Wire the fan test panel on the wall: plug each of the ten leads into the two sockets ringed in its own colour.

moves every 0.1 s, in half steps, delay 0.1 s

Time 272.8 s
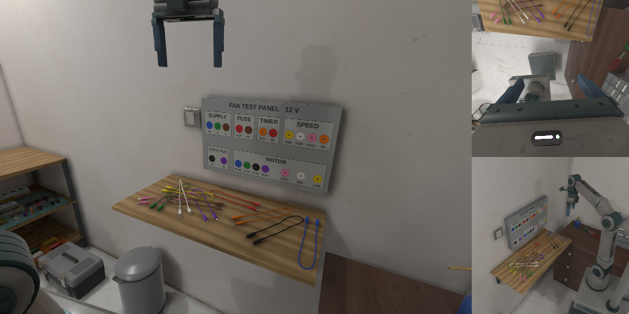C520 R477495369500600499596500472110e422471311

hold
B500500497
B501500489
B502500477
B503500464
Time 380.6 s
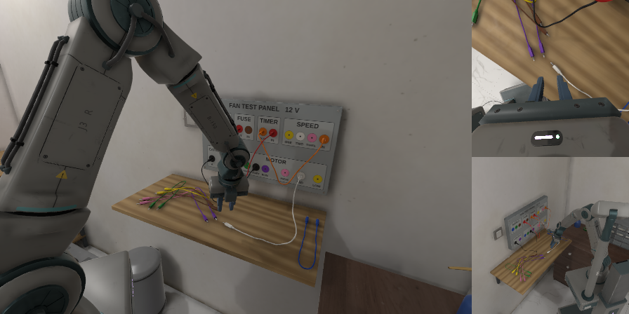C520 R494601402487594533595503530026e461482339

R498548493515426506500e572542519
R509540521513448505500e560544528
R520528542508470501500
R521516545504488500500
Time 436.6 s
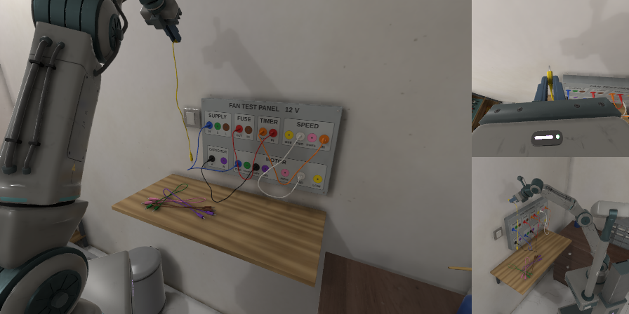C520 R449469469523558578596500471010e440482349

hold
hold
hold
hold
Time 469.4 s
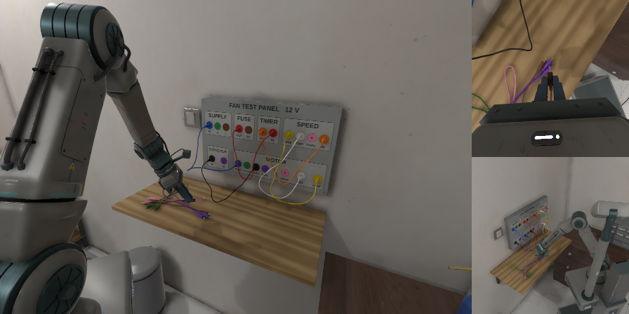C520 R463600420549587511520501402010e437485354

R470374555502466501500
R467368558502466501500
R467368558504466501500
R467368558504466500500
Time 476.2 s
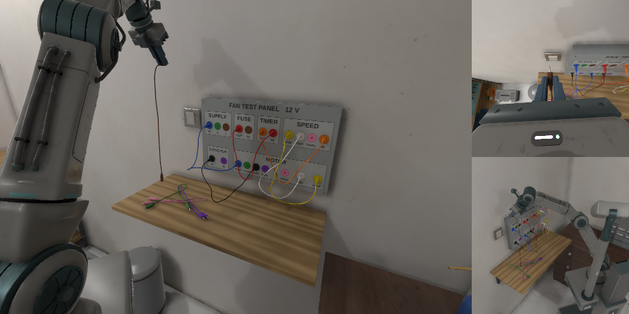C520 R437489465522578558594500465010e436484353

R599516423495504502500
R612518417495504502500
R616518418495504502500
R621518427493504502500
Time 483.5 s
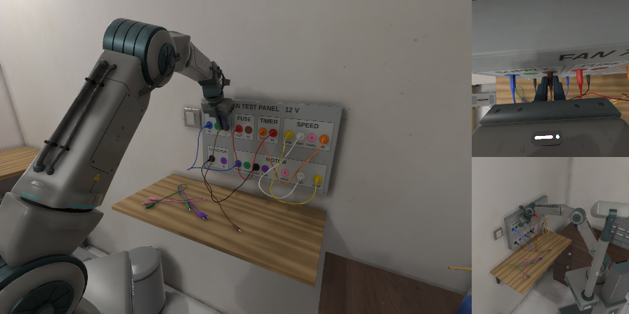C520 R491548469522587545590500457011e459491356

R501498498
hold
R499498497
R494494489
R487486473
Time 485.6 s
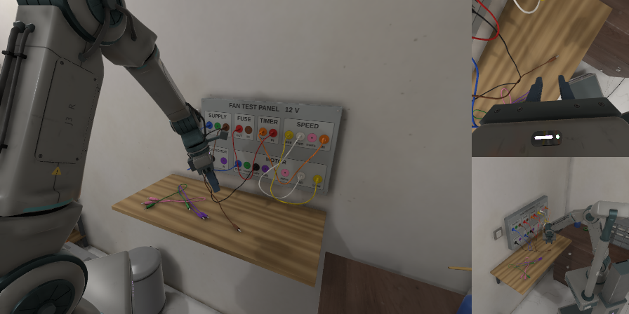C520 R489586406538592500508497400032e448479339

R542600463498570482500
R538582478501560481500
R536558512501542486500
R535538537501524492500
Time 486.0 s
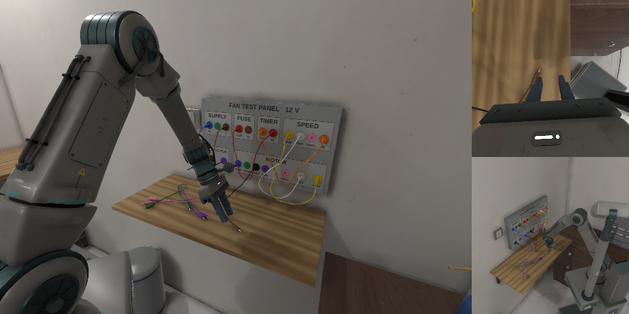C520 R498607398544587478459498409032e452489357

R528522545e523538539
R518512537
R509504521
hold
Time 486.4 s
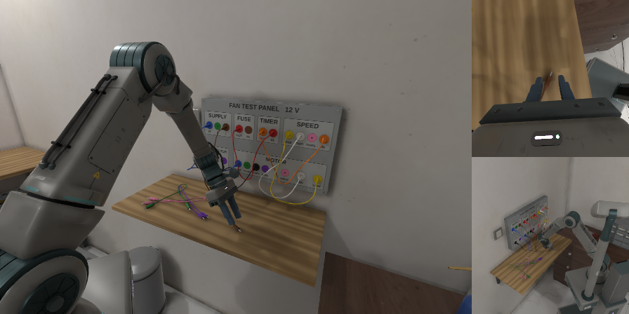C520 R504613406544586474449500414032e456498367

hold
hold
R499502502500502500500
R499506502
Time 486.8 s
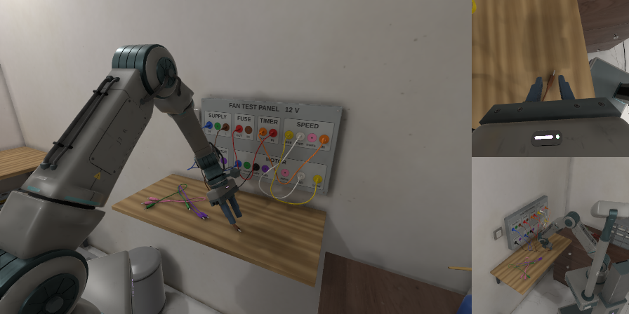C520 R504613407544586474450500414032e456498367

R499516502501504503500
R501524503501506503500
R501530503
R499530502
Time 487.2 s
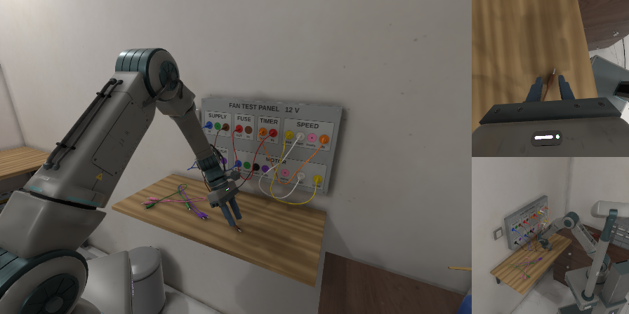C520 R504616407543586473447500415032e457500369

R498520499
R501510498
R501504498
hold
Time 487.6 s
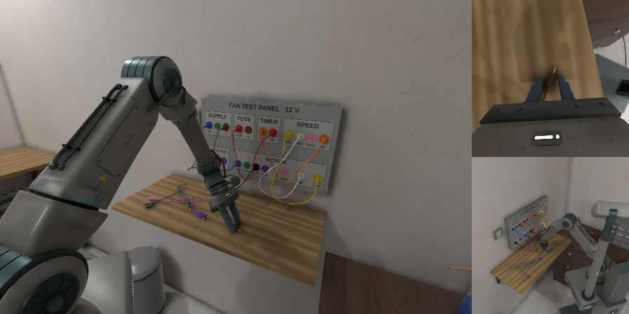C520 R504621407542586473447500415032e458503371

R500502500500500500468
hold
hold
hold
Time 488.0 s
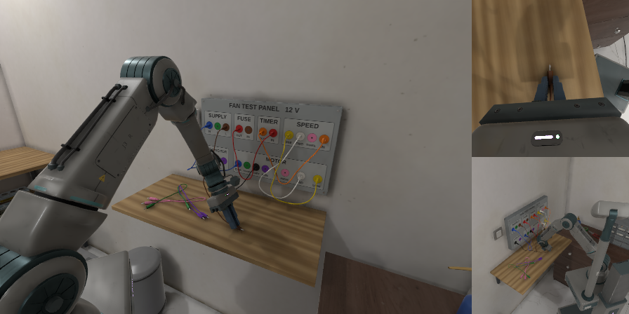C520 R504620408543586473447500415010e458503371

hold
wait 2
R503492499
R500482496
R492466477
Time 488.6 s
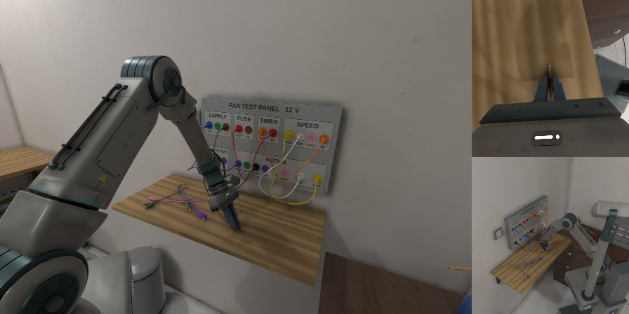C520 R504619408543586473447500415010e458503371

R480456458500498500500
R474450451500486504500
R474448456501472509500
R480428479501450515500
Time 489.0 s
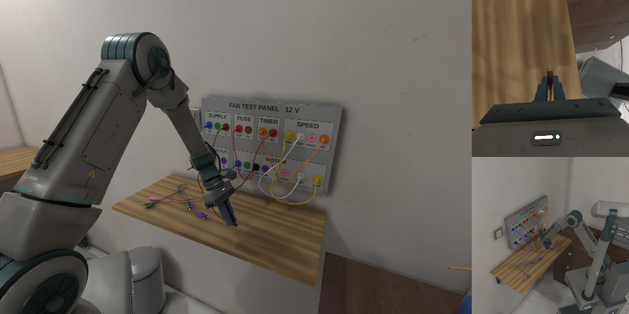C520 R500611400543587476453499412010e455494363

R483404504501430520500
R486386518504416519500
R487380523506412513500
R484378524506412507500
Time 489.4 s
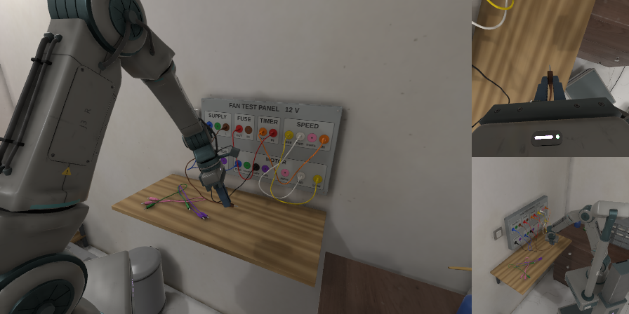C520 R497591400538593499502498400010e452481342

R482380523508414501500
R482384523510418497500
R485388522509420493500
R492396538511422489500
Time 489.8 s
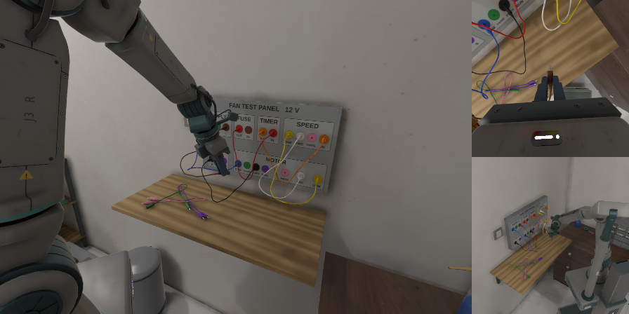C520 R493566405530592525558503418010e444473321

R503406559512426485500
R523430584510442487500
R539462603506464490500
R550488614504484495500
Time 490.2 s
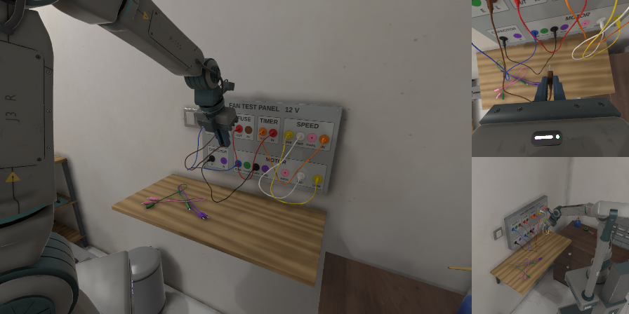C520 R495549418522588543588501453010e442472317

R551498617
R549502607
R544502597
R533502569
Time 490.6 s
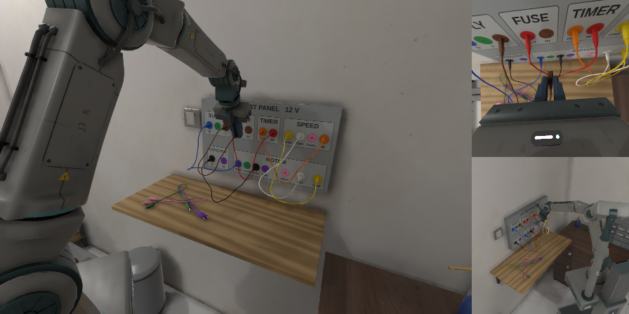C520 R506548441521587545590500457010e457479334

R518500537
R506500511
hold
R500500500
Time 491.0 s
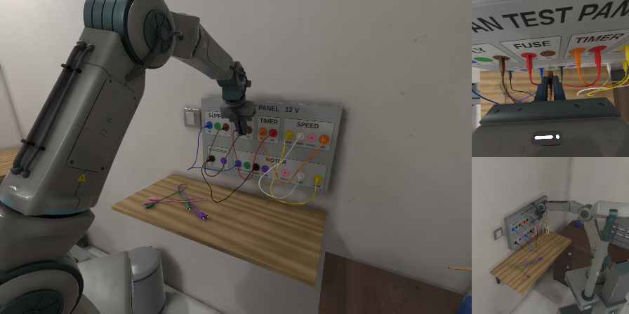C520 R509548449522587545590500457010e463484342

R500500500
hold
hold
R501498503500498500500
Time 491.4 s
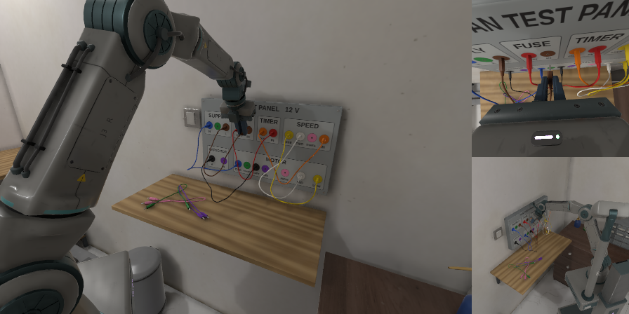C520 R509548449522587545590500457010e463484342

R502496505
R505496510
R505498515500498500500
R507498520
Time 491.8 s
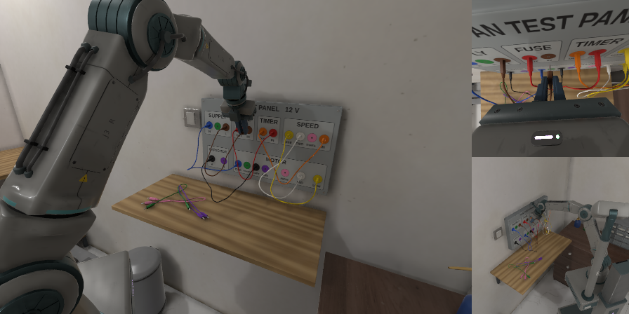C520 R510548450521587545590500457010e463485343

R509498521
R510500519
R508500518
R510500519
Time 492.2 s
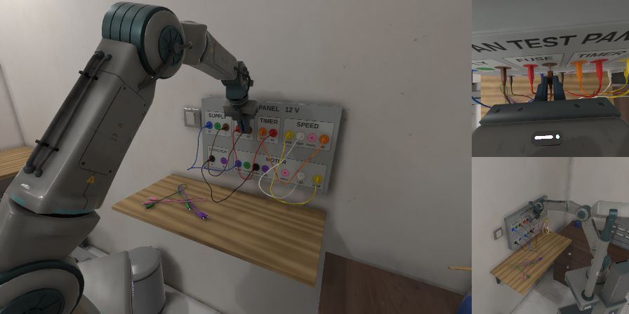C520 R511548454521587545591500458010e465487347

R511500521
R512500524
R513500527
R512502524
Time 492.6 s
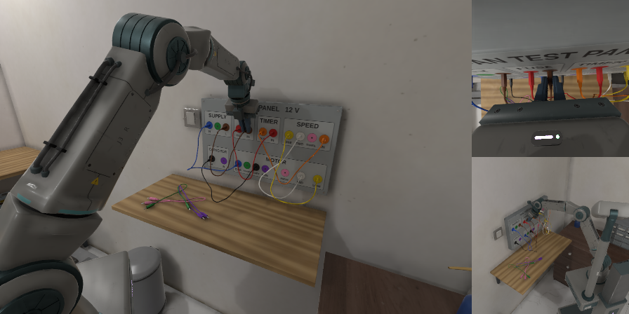C520 R513547457520588544591500458010e467490351

R511502526
hold
R510502523
R508502514
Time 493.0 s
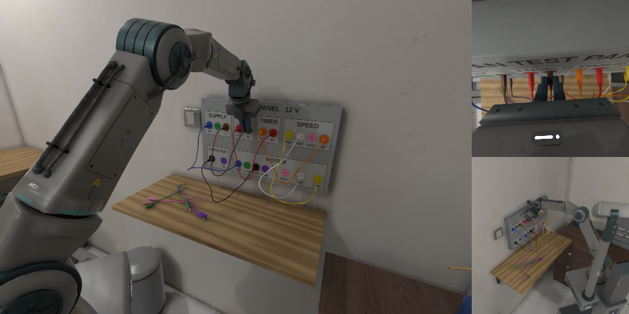C520 R513547457520588543591500458010e468492353

R503502508
R501502503
R499502497
hold
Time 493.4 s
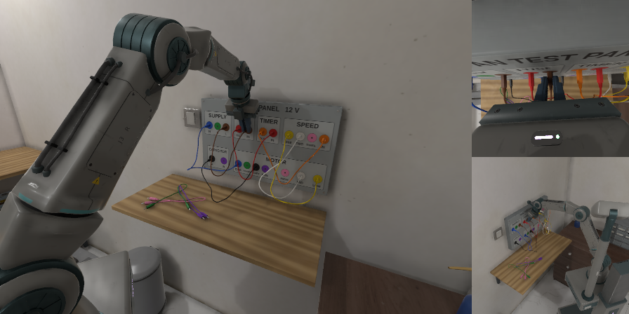C520 R513548457521587545591500458010e467490351

hold
R501500498499500502516
hold
hold
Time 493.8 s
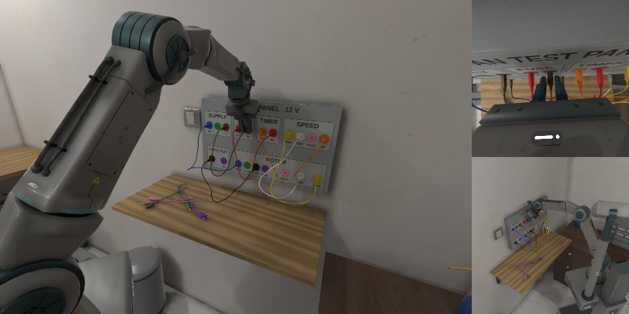C520 R513548457520587545591501458026e467490350

hold
R499498497
R495494492
R489490479
R475482447
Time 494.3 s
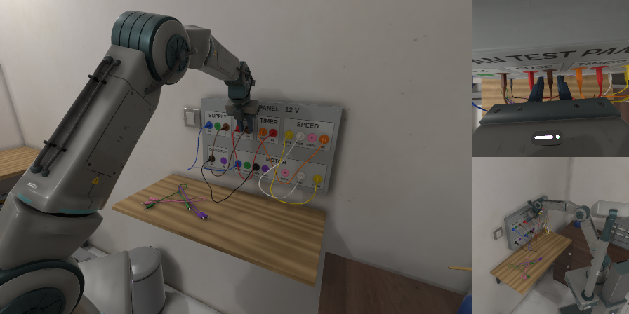C520 R513547456520587545591501458026e467489349

R460478416499498497500
R439486392493488495500
R425504385488478493500
R404526383476460489500
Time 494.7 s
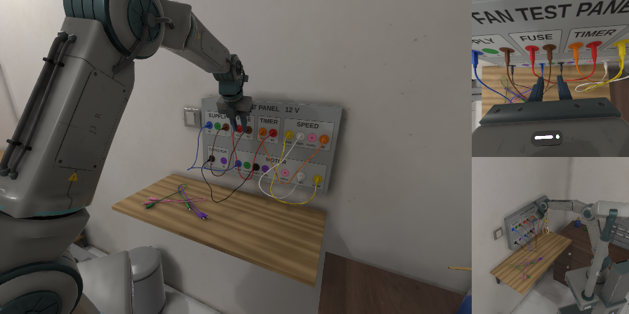C520 R504544441521587545592498461026e458480336

R387542383467442485500
R371558396463424485500
R366572415459414488500
R374580444459410490500
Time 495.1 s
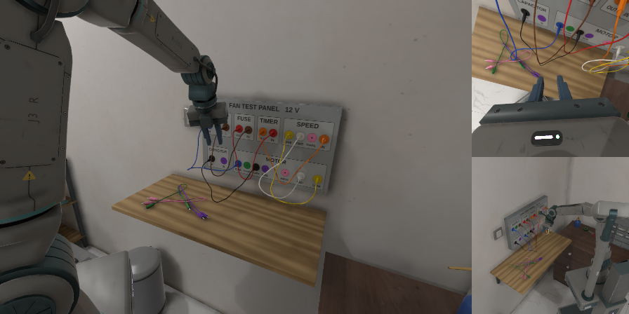C520 R482552418514593533599485500026e443473320

R383580470462406494500
R388582484465404501500
R391580488467406507500
R394578486470406510500
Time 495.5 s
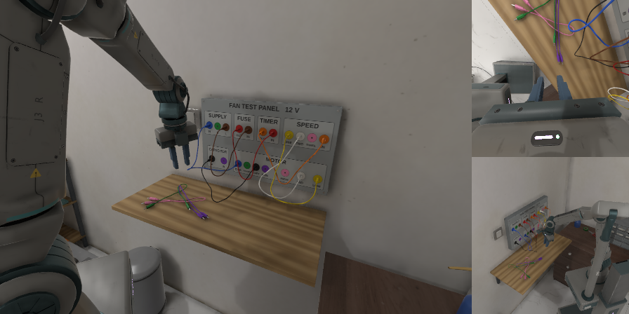C520 R457568410503599512576490564026e444473324

R396576485475406516500
R398576486477406521500
R399574484480406524500
R400574487484408530500
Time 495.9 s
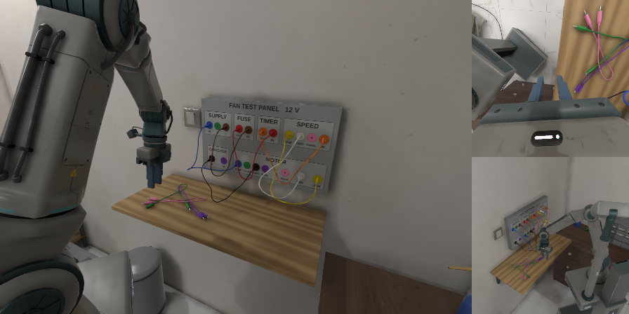C520 R436585407491599490519511598026e454480340

R404572488486410535500
R415570499488412541500
R431564518490416543500
R458554552492426542500
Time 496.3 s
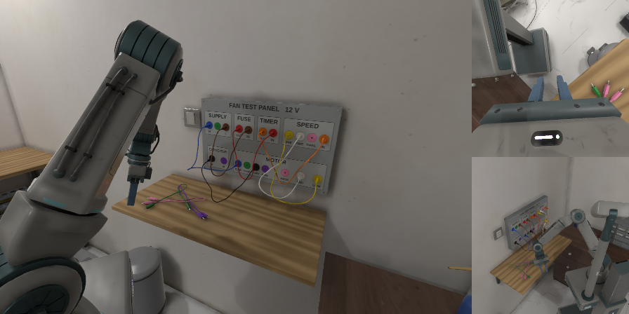C520 R416600406481593470452518586026e464496361

R488544581496440539500
R515536598497458529500
R531528602500476517500
R535520593501490509500
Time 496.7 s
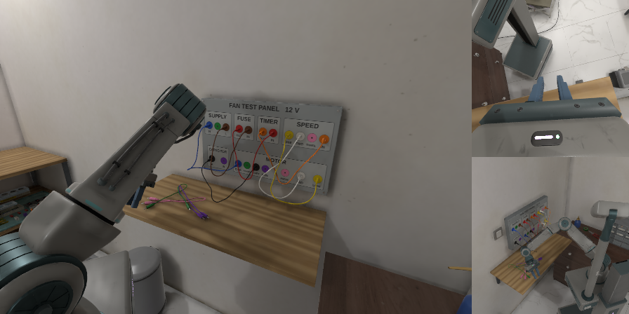C520 R412609420474585455416503555026e469521380

R535516576501496503500
R525510546
R511504521
hold
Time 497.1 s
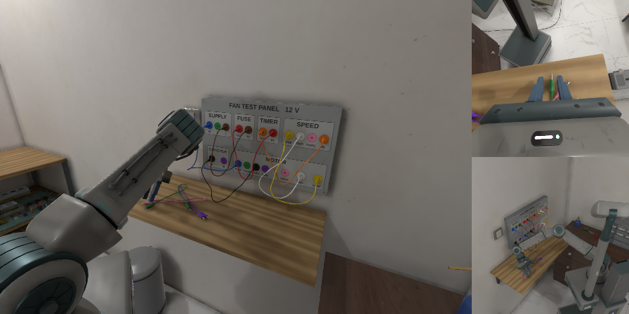C520 R418613436473584453413500550026e466534388

hold
hold
R502502501503506499495
R504508501506510496500
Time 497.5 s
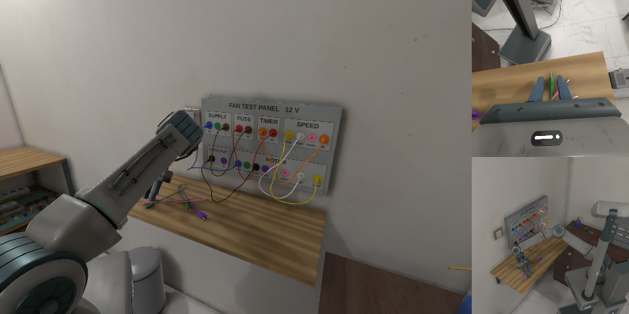C520 R419613437473584454414500550026e466534388

R506518502508512495500
R505526504508510495500
R503532503505508498500
R502530501
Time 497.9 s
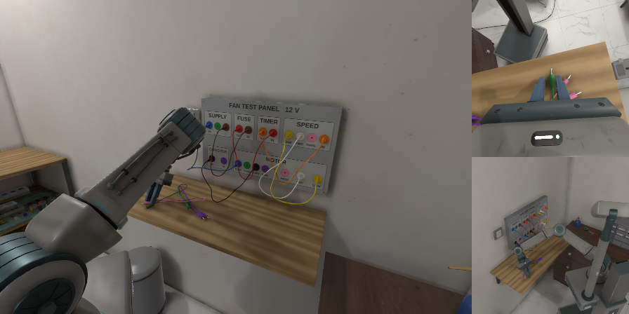C520 R420617438473588460418500557021e468532386

R500522500
R500512500
hold
R500502500501500498479
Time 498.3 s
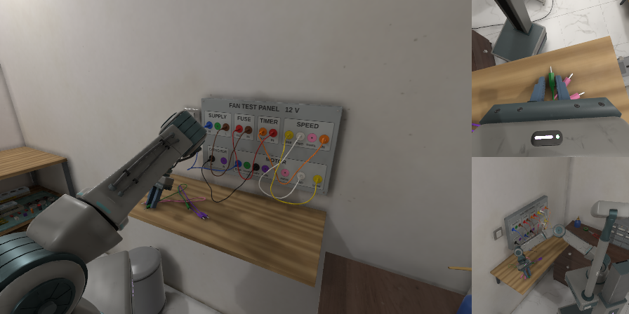C520 R420621438472588461418500558021e468534387

hold
hold
hold
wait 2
R500492500
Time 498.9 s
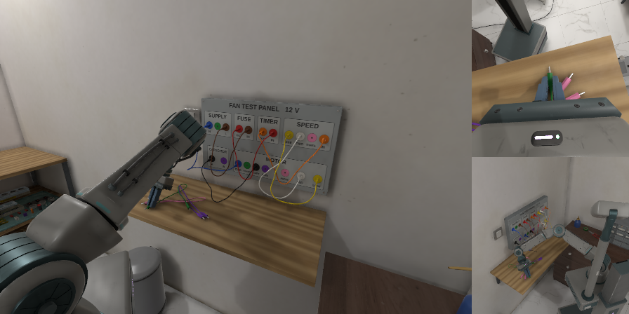C520 R420621438473588461418500558009e468534387

R498478495
R488460476
R478450453
R466454433501506498500
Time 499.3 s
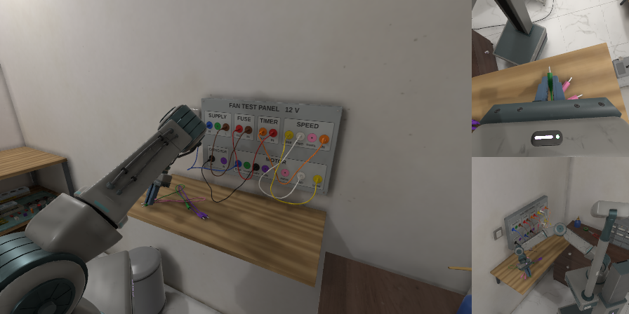C520 R418616435473588461418500558009e468531385

R463460423500512494500
R467456436503526486500
R475444460506540479500
R493422502510556474500
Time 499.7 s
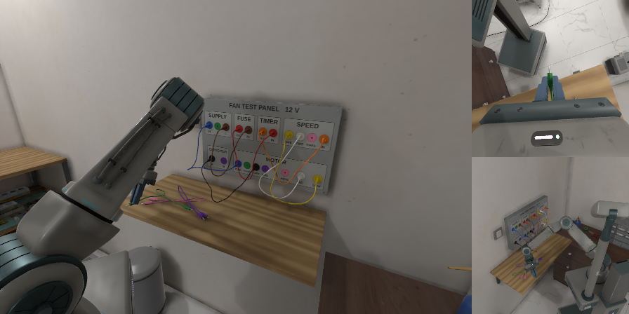C520 R411607421474591467427504568009e468515376

R510404536513568473500
R521386557515576473500
R524378565518578477500
R524374570521580480500
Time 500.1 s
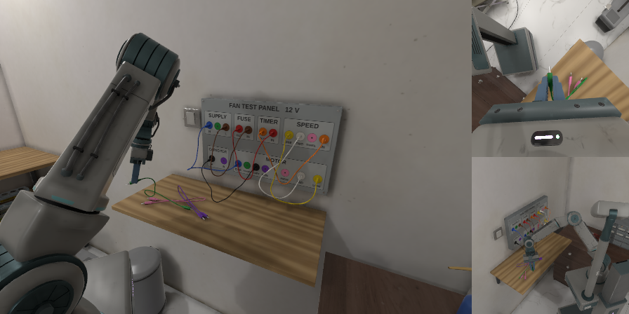C520 R413586429481597488470506595009e459497364

R524374570521582485500
R527372568523582490500
R530372567526580495500
R531370568528580500500
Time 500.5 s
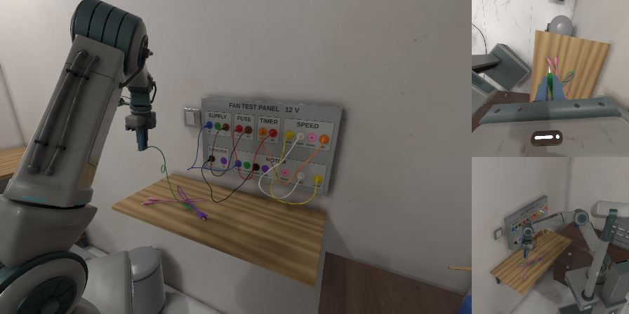C520 R419560443491599512528491596009e449486354

R531370568528580505500
R531370568531580510500
R530370565534578513500
R533370564536576518500
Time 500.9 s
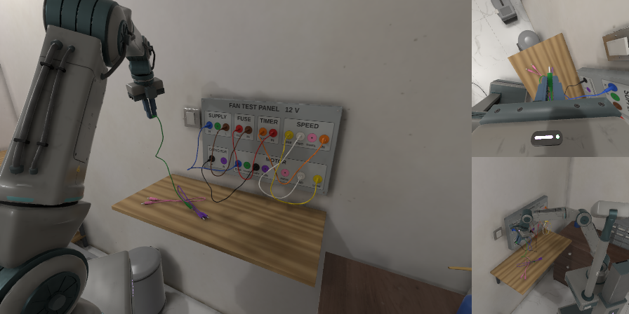C520 R426532457501593536575476561009e442483350

R534370562536574523500
R532376560539570526500
R530386555540566529500
R526404544537558527500
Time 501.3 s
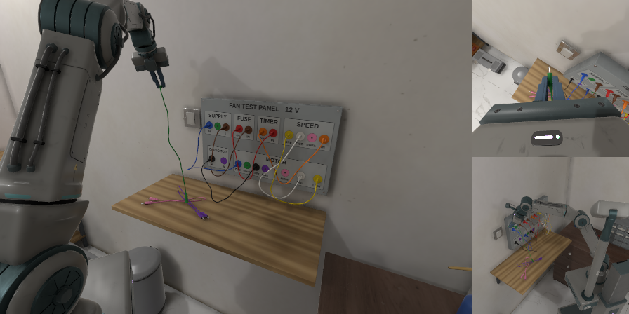C520 R432506470511582557598481509009e438484353

R521424534531546525500
R515450523523532518500
R508470512516520513500
R504486506
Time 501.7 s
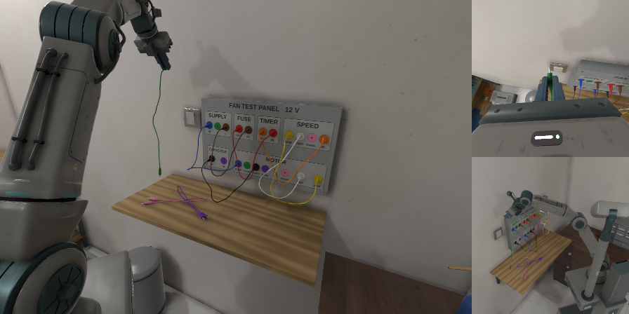C520 R436491476518571568597498477009e435486357

hold
R500500500500500500500
hold
hold
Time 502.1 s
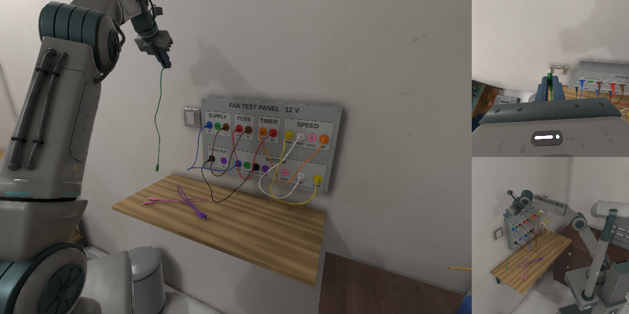C520 R436490477518570569597500475009e434486357

R500500500
hold
hold
hold
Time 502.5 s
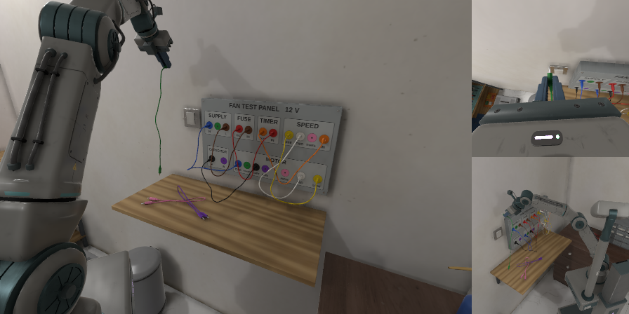C520 R436490477518570569597500475009e434486357

hold
hold
hold
hold
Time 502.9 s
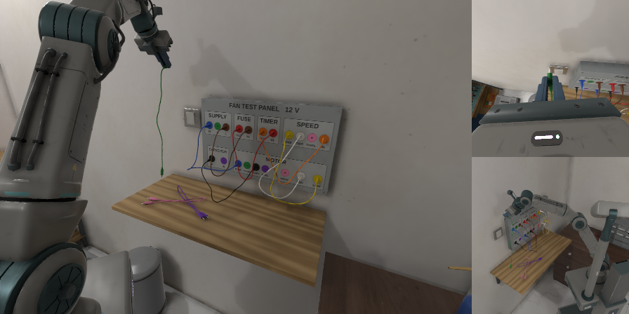C520 R436490477518570569597500475009e434486357

hold
hold
hold
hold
